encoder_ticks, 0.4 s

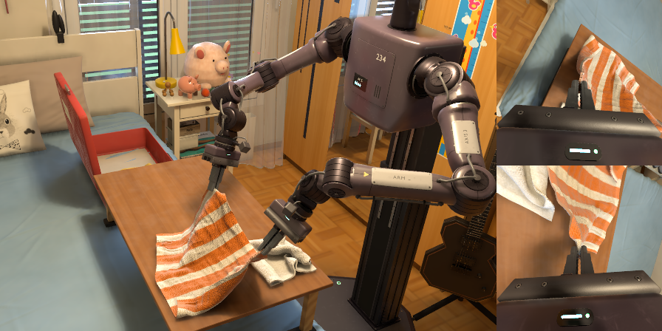R joints 45 36 -52 92 -66 -36 11, 566 -106 939, 37 25 -89, 88 22 43, 4. L joints 39 54 -54 104 -48 -40 133, 563 207 939, 55 -11 -83, 33 -88 34, 4. Torso joints 821. Base. Camera 1109 1070 1751, -42 -76 -49, -89 45 6
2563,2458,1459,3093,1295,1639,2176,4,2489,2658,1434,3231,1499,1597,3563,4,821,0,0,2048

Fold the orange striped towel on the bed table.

2530,2512,1488,3168,1346,1642,2184,2,2452,2685,1508,3254,1484,1646,3735,6,821,0,0,2048
